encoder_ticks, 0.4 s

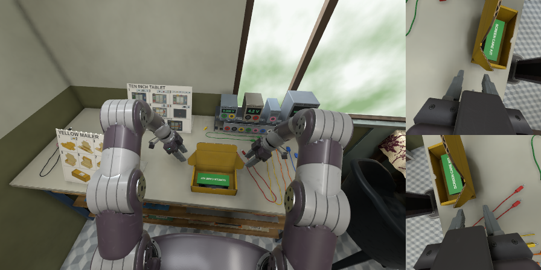R joints 10 47 -1 96 35 50 -121, 500 -165 141, -2 45 -89, 100 -7 -5, 44. L joints 8 41 9 91 35 50 -120, 499 150 143, -1 -45 -89, -100 -5 4, 44. Torso joints 672. Base. Camera 23 8 789, 69 7 -72, 10 -100 0
2158,2579,2031,3144,2445,2618,675,44,2139,2511,2150,3088,2451,2612,680,44,672,0,0,2048

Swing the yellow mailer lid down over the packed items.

2133,2554,2104,3144,2556,2614,559,44,2112,2543,2111,3149,2567,2603,557,44,674,0,0,2048
